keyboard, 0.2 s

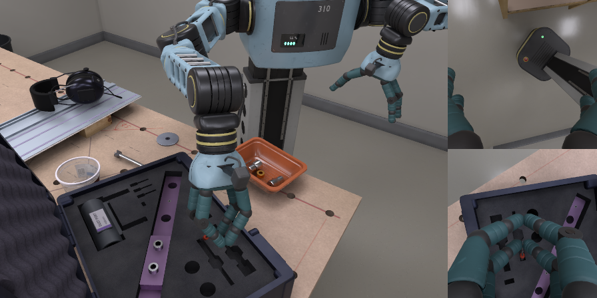R 3 447 371, 6 91 -41, -92 -12 -38, 0, tips 19 -5 131, 19 8 131, -19 8 131, -19 -8 131. L 361 456 803, -16 99 3, -72 -14 68, 112, tips 19 82 121, 19 -82 121, -19 -82 121, -19 82 121. Camera 606, 1 60 80, 100 -2 0

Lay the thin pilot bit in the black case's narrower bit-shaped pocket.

R> f7
